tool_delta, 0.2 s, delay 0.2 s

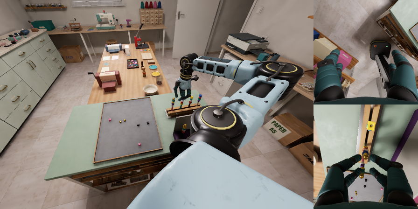R 147 460 511, -3 100 -2, 41 0 -91, 17, tips 18 -17 131, 19 16 131, -19 17 131, -19 -17 131. L -471 260 -136, 0 100 0, 58 0 81, 112, tips 19 66 131, 19 -66 131, -19 -66 131, -19 66 131. Base. Head -54 46. Camera 619, 0 72 70, 100 0 0

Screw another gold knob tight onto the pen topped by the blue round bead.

R509515500496500381501t500500500i500500500m500500500r500500500 L500500500 B500500500
